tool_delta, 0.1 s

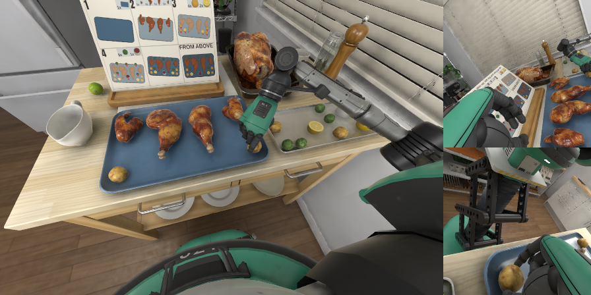R 110 375 278, 1 100 0, -56 0 -83, 24, tips 15 20 124, 15 72 125, 6 45 63, -10 43 56, -22 42 51. L -452 133 312, 42 90 10, -68 39 -62, 14, tips 15 -32 124, 24 -62 125, 6 -61 125, -10 -40 66, -22 -39 60. Base. Head -14 49. Camera 413, 2 82 57, 100 -2 0

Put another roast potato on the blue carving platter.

R501499508500500500501t500499500i500501500m500500500r500500500l500500500 L500500500500500500501t500501500i500500500m500500500r500500500l500500500 B500500500
